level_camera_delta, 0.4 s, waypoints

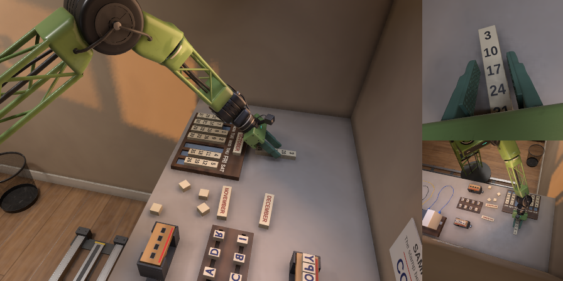R 230 685 764, 74 65 -17, -22 0 -97, 39. Base. Camera 702, 0 64 77, 100 0 0

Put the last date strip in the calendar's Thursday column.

R500500500500499500475
